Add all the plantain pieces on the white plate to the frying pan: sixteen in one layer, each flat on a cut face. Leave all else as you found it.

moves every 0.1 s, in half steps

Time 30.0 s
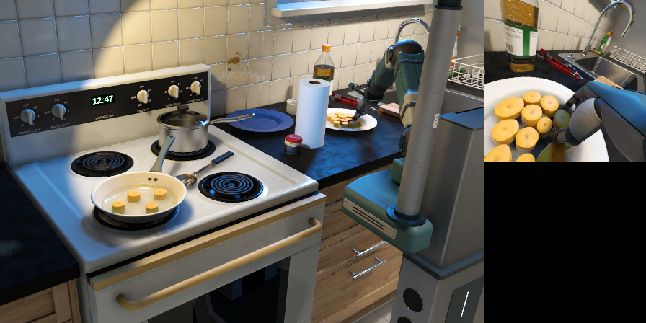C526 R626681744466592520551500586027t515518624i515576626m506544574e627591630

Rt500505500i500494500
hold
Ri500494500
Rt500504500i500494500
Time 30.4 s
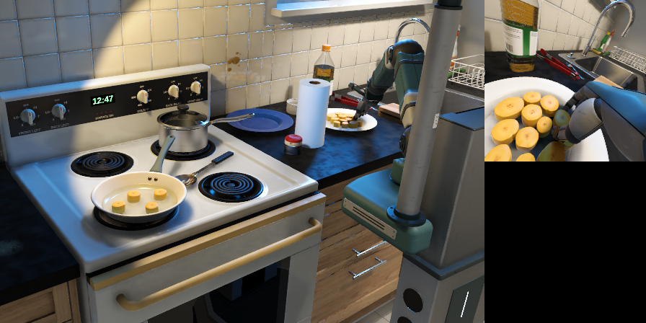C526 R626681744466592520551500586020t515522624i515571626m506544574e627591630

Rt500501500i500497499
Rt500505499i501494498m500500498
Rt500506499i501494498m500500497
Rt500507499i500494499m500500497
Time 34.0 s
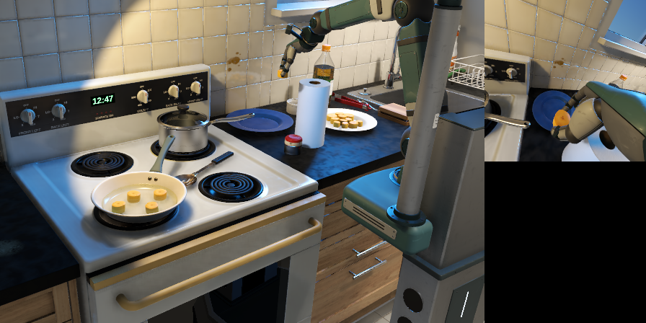C526 R538619677461592497491499600020t515522624i515569625m507545564e610550578

R415524424500478500500
R415526424499478501500
R414526422499478501500
R415526421499478501500
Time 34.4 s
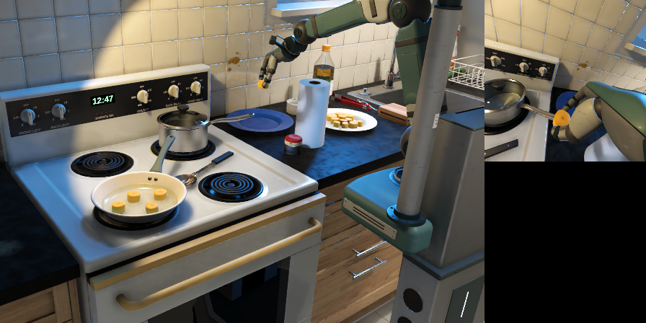C526 R521624661463592491476499597020t515522624i515569625m507545564e606550575

R417526422500478500500
R417526422500478500500
R417524422499480501500
R417524422499480501500
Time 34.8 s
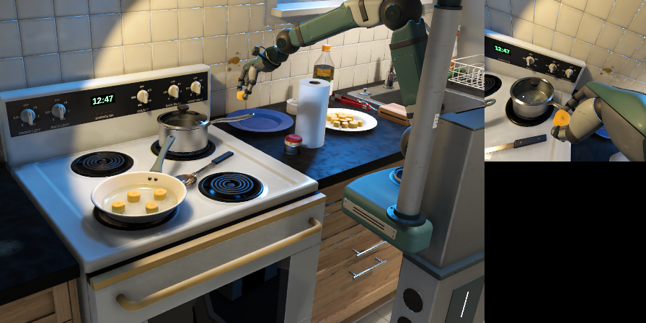C526 R504630645464592485461500592020t515522624i515569625m507545564e601551575

R417522422500480500500
R415522421500478500500
R417522422500480500500
R417524422499480501500
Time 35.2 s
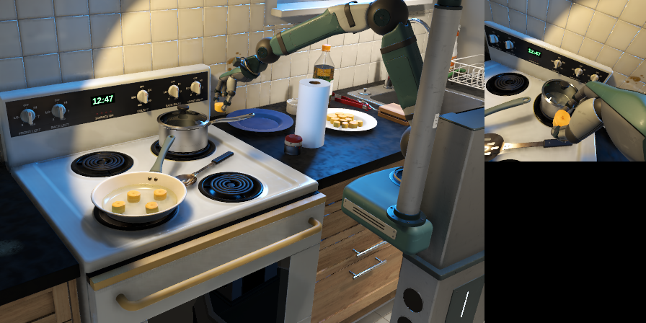C526 R487634629467592480447500585020t515522624i515569625m507545564e593554575

R417524422499482501500
R417524422499482501500
R417526422500482500500
R419526422500482500500
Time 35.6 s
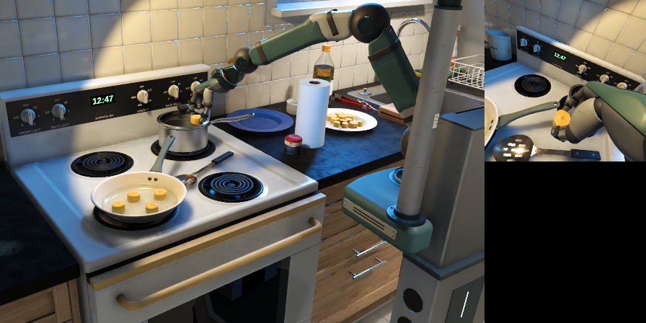C526 R469640613471592475436500577020t515522624i515569625m507545564e582559574

R419528422500482500500
R421530424500484503500
R427530432500486503500
R434528439499488501500
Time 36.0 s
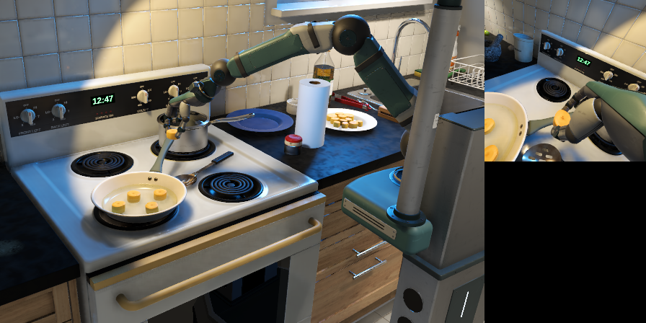C526 R453646598474592472428500569020t515522624i515569625m507545564e571566572

R447524451500490500500
R459522462500492500500
R475516474
R485510484499498501500
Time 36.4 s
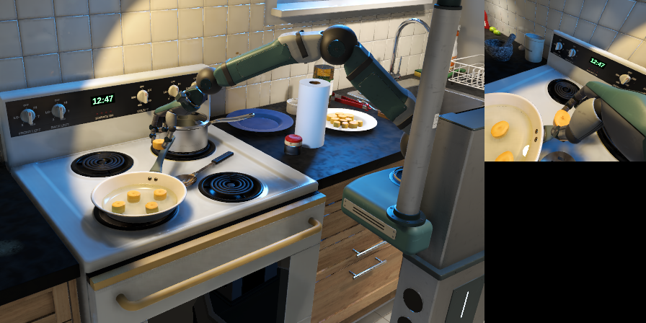C526 R446651591475592471425501566020t515522624i515569625m507545564e563572570

hold
R497502497
R500500500
hold
hold
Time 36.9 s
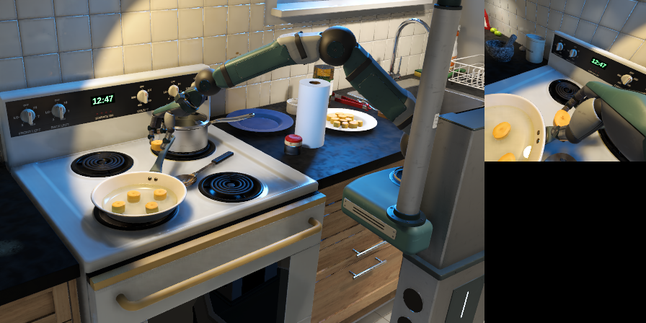C526 R445651590475592471425500566020t515522624i515569625m507545564e563573570

hold
hold
R494502492500498500500
R487506479500496500500
R477512463500492500500
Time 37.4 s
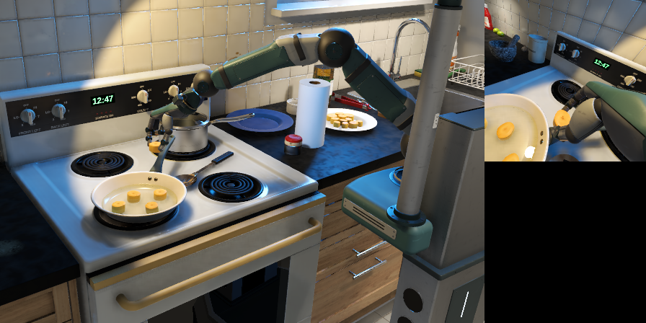C526 R443652588476592470423500564020t515522624i515569625m507545564e562574569

R468514449501490501500
R458520434500488500500
R451522421500488500500
R451524421499488501500
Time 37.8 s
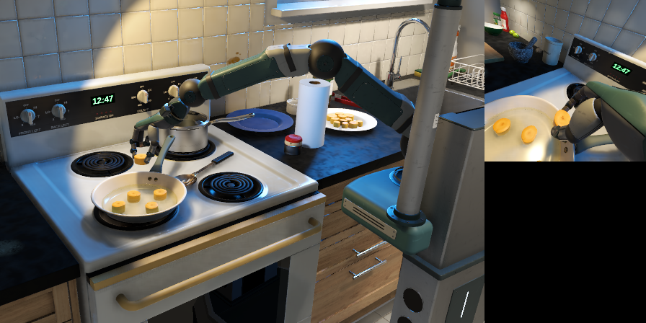C526 R434656573478592468418500557020t515522624i515569625m507545564e555580565

R456522427500488503500
R465516440499490501500
R474512454500494500500
R482508469500496500500
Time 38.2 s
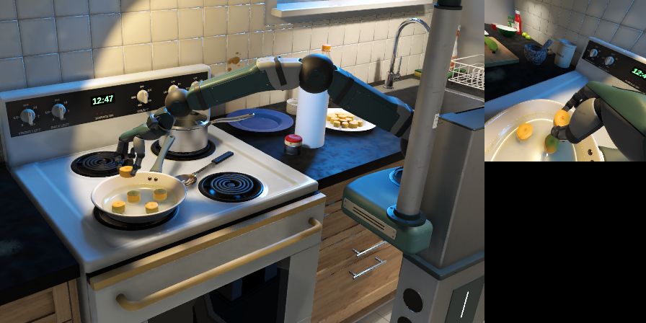C526 R427660562480592467415500552020t515522624i515569625m507545564e550588561

R489504479
R495500490
hold
R500500500500500500500
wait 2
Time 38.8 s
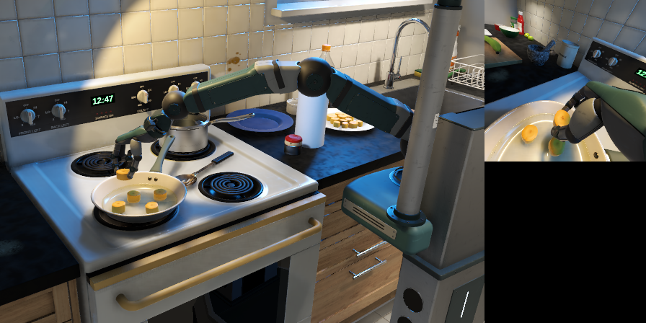C526 R426660560480592467414500551020t515522624i515569625m507545564e548590560

hold
hold
R494506495
R484514488500498500500
R477532484
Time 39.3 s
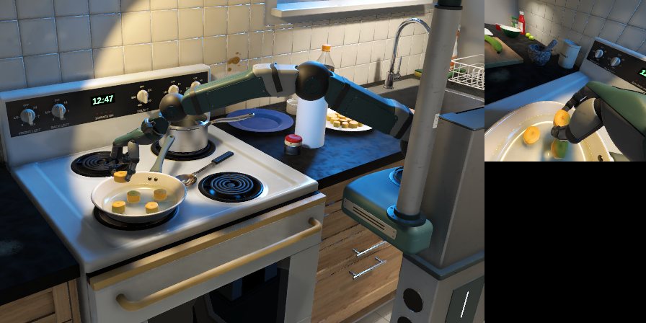C526 R424662558481592467414500551020t515522624i515569625m507545564e547593559

R475550482500498503500
R484556488500498503500
R494554495
R501544501
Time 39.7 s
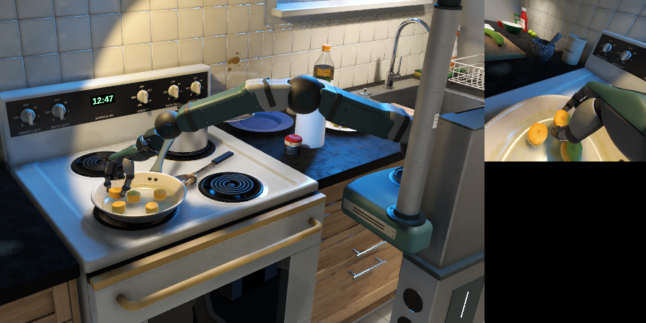C526 R421673556480592466413499550020t515522624i515569625m507545564e543602559

R504534507
R508520518500502500500
R509508525500504500500
R509498522
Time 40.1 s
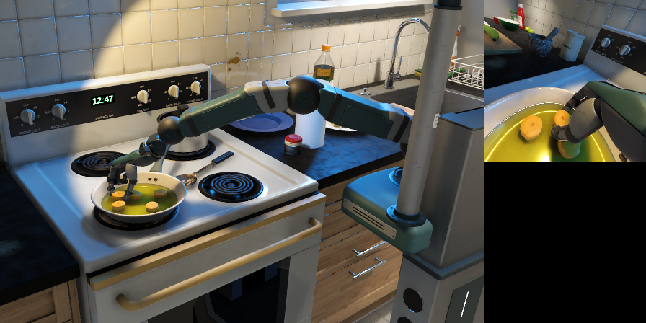C526 R423677560480592467414499551020t515522624i515569625m507545564e543602560

R508500515500502500500i501493499
R503500508t501504499i501496499m500499502
Rt500501500i500501500m500499506
Rt500498500i500504500m500500506
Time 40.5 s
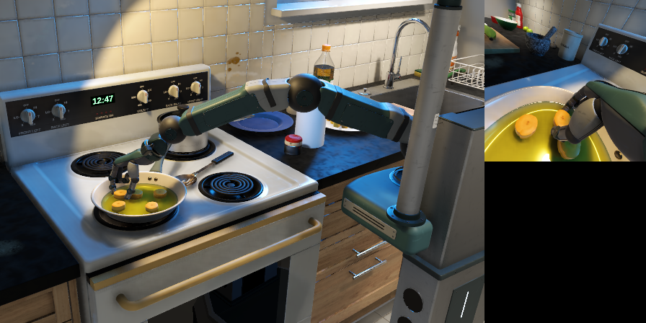C526 R423677561479592467414499552020t515522624i515570625m507544568e544601561

Rt500498500i500504500m500500506
Rt500497500i500504500m500500502
Rt500499500i500502500m500500503
hold
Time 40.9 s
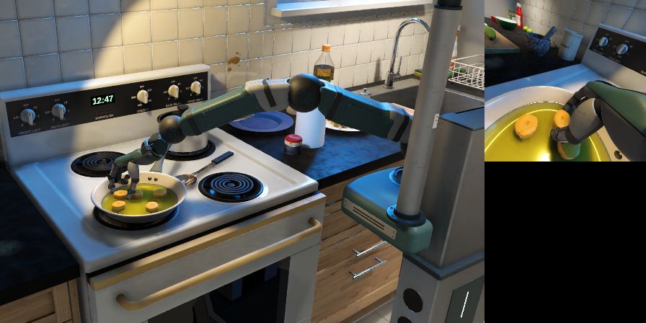C526 R423677561479592467414499552025t515520624i515575625m507544573e544601561

Ri500499500
hold
hold
R501488501
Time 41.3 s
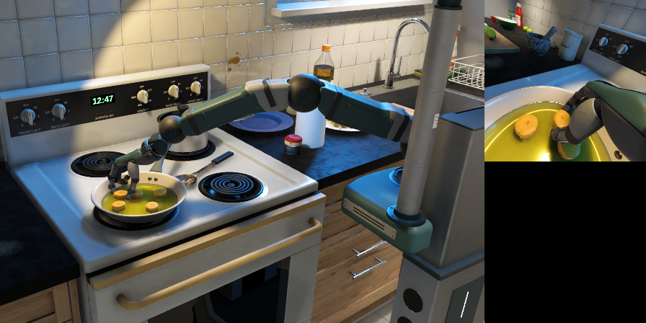C526 R423677561480592467414499552024t515520624i515574625m507544574e544601561

R501472501
R504452504
R512436508500502500500t500498500i500502500
R531424523500504500500
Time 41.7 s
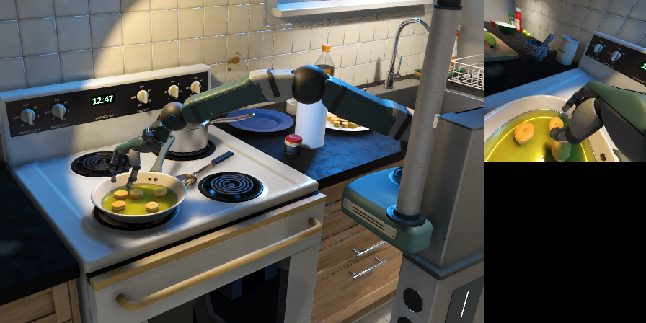C526 R425666563479592467415499552025t515519624i515575625m507544574e546596561

R549422538500506500500
R567432551500508500500
R577446558499510499500
R583458561500510497500
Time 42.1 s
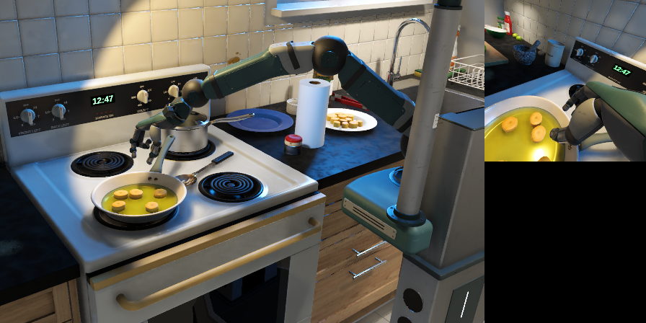C526 R439653573477592468419499558027t515518624i515576625m507544574e557578564

R586464564501510499500
R587468568501510499500
R587472568503510497500
R587474568503510497500
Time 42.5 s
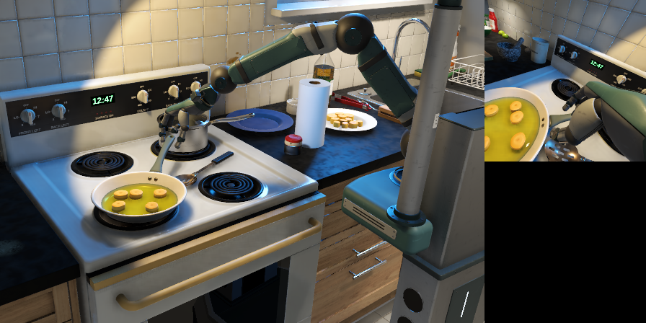C526 R458646587475593472423499564027t515518624i515576625m507544574e571564567

R587472568503510497500
R587470568504512496500
R587472568504512496500
R586472569504512496500
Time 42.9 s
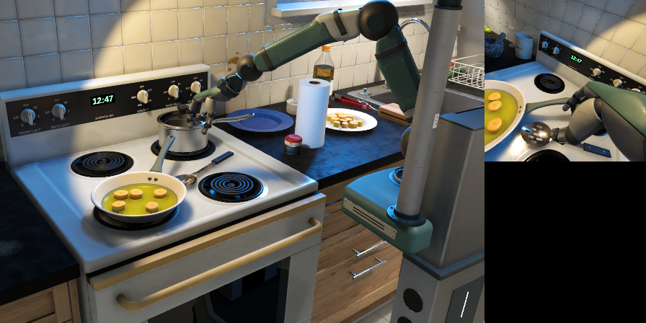C526 R476640601474594476429498570027t515518624i515576625m507544574e585556568

R586472569504512496500
R587470568505512494500
R587470568504512493500
R586472569504512493500
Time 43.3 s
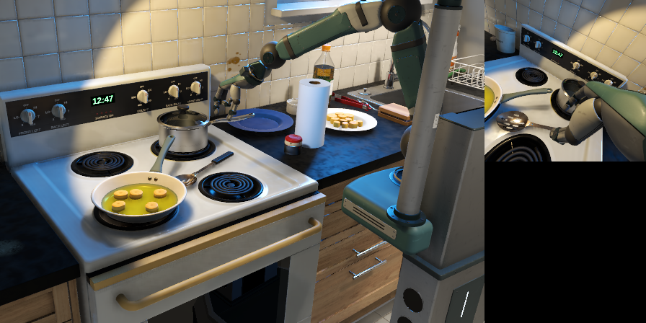C526 R494634614475595481435498576027t515518624i515576625m507544574e598550568

R587472571505514494500
R587472571504514496500
R589470569505514494500
R587472571504514493500
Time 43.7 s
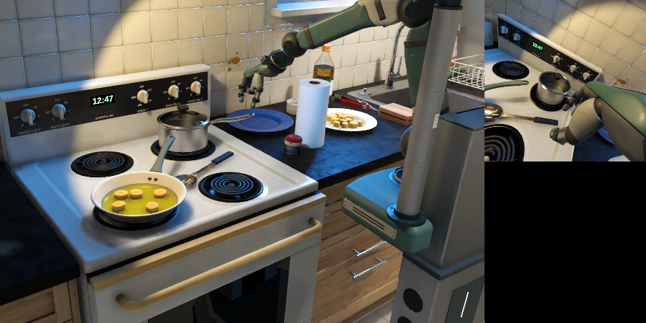C526 R512628628477596487443498582027t515518624i515576625m507544574e609547565

R587472571504516493500
R587472571504516493500
R590472570504516493500
R590474570504516493500
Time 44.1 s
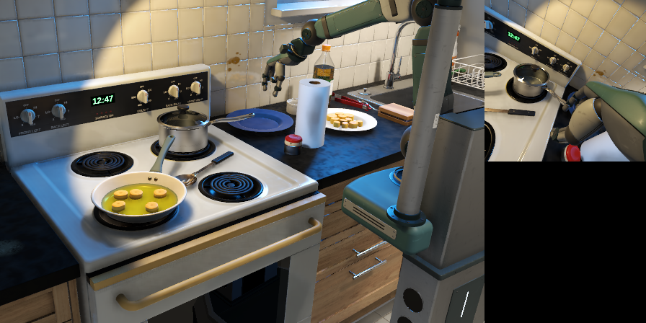C526 R530623642480597491453498588027t515518624i515576625m507544574e616546563

R592474572504516493500
R590474573503518491500
R590474573501518493500
R592474572503518494500
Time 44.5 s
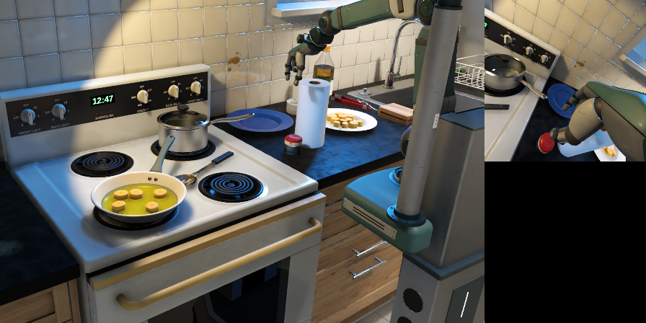C526 R548617656483598495464499593027t515518624i515576625m507544574e619546562

R592476572503518494500
R592478572501516493500
R593480573501516493500
R595484575501516493500
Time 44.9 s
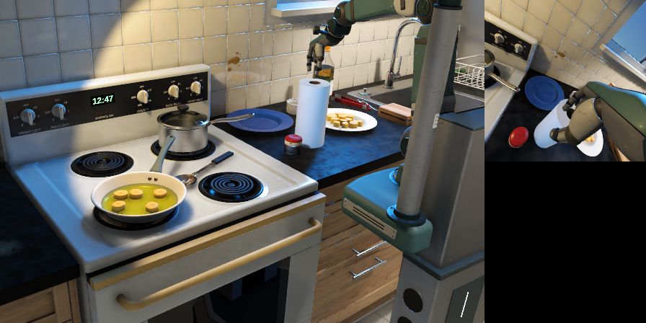C526 R567613670487599498476499597027t515518624i515576625m507544574e619546564

R595488575501518493500
R593496576500518494500
R590504576501516496500
R589516575501514496500
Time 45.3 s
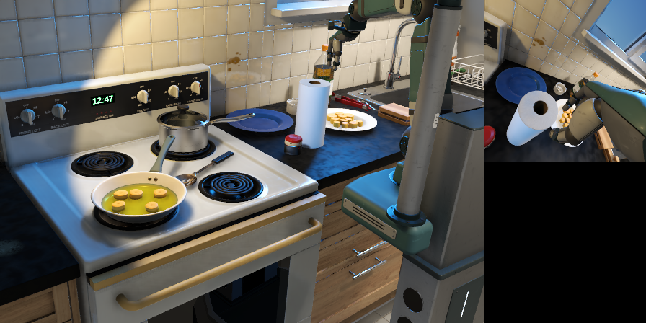C526 R585613685490600499488500599027t515518624i515576625m507544574e619547572

R588526576501514496500
R583538575501514496500
R578548572500512497500
R570558571500512497500
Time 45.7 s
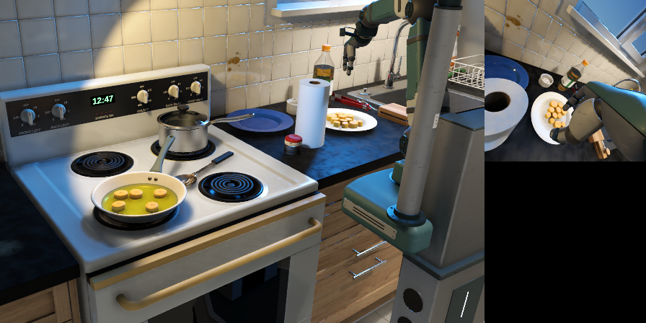C526 R601621701493600499498501600027t515518624i515576625m507544574e620551584

R565568569501510499500
R560574564501510499500
R557578562501510499500
R553582560501508499500
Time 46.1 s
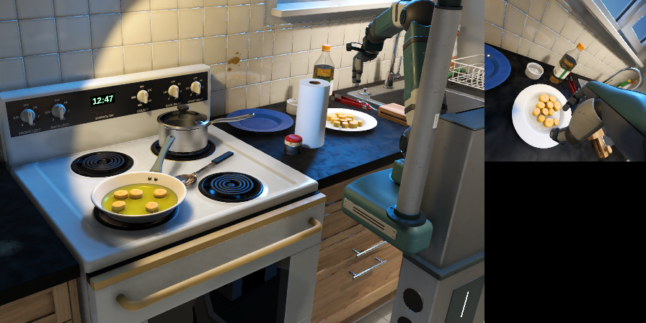C526 R613637714494600500505501600027t515518624i515576625m507544574e621558599

R550584558501508499500
R544578552503508500500
R537572545503506500500
R531558537500506500500
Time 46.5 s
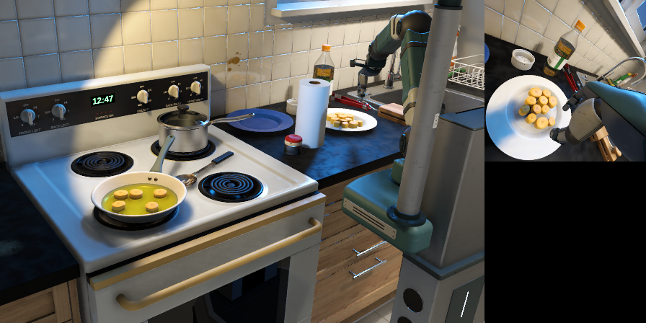C526 R622653725494600500510500600027t515518624i515576625m507544574e624567612

R525546529500504500500
R519530518
R513518509
R507506504
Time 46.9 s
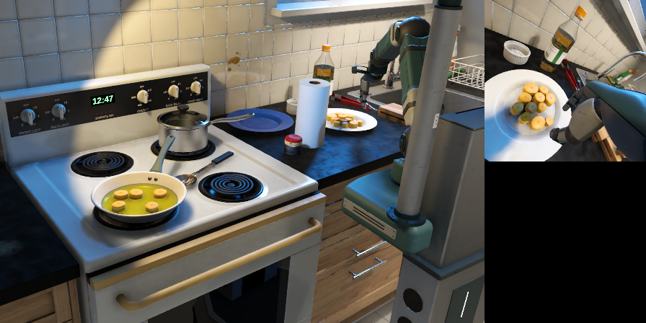C526 R625658728494600500511501599027t515518624i515576625m507544574e626572617

R503502503
hold
hold
hold
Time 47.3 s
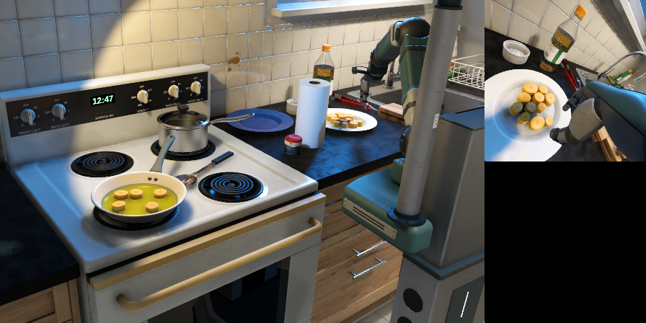C526 R626658728494600500511500599027t515518624i515576625m507544574e626573618

R493508502500502503500
R485522505502504504500
R480542506502504504500
R480558506502504504500
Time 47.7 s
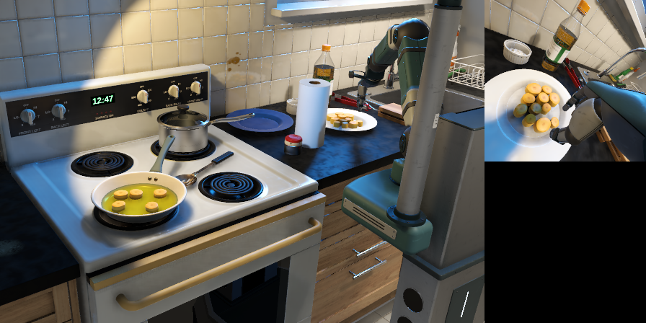C526 R622665729491600501514500599027t515518624i515576625m507544574e625574619

R486566506502502504500
R492564503
R496554502
R499542499
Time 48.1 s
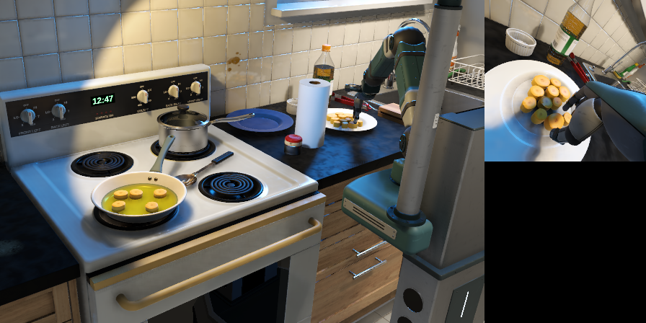C526 R621677730490600502514500599027t515518624i515576625m507544574e624580624

R500528500
R500520500
R500508500
hold
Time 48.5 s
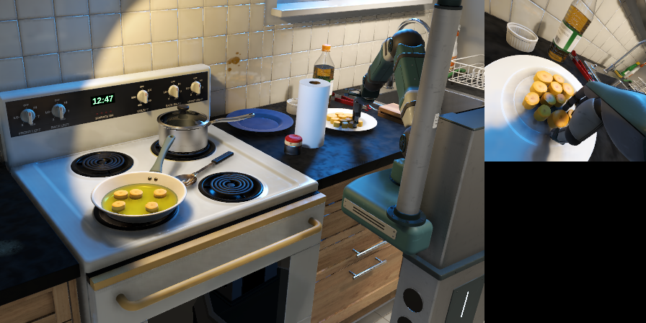C526 R621681730490600502514500599027t515518624i515576625m507544574e624582625

hold
R500500500t500506500i500495500
hold
Ri500495500
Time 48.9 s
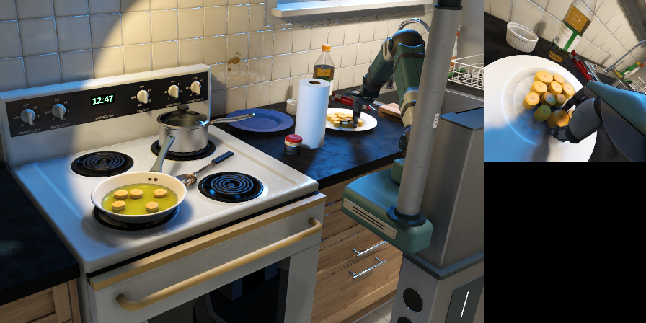C526 R621681730490600502514500599020t515523624i515572625m507544574e624582625

Rt500504500i500495500
Rt500501500i500499500
Rt500505499i500495499m500500499
Rt501506499i501494499m500500497
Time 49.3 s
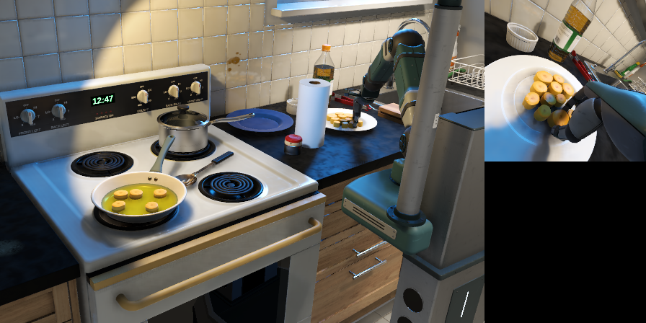C526 R621681730490600502514500599019t515524624i515571625m507544573e624582625

Rt501507499i501493499
Rt500507499m500500497
Rm500500497
Rm500500497
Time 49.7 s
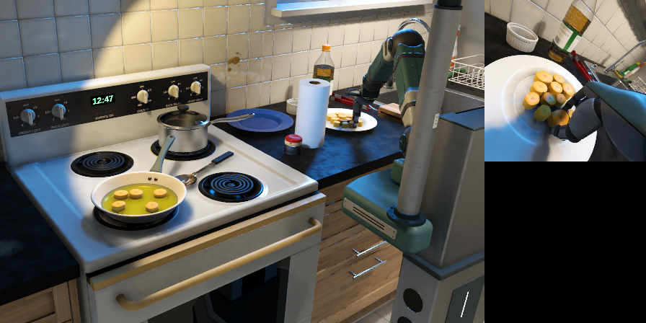C526 R621681730490600502514500599018t515524625i515570626m507544569e624582625

R500498500m500500497
R500488500
R500474497m500500497
R495454490
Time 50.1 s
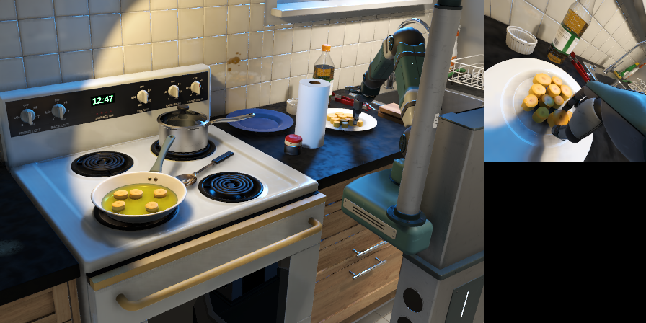C526 R621677730490599502514500599018t515524625i515570626m507544566e624581624

R494438478
R491428454
R489428430
R490432414500498500500
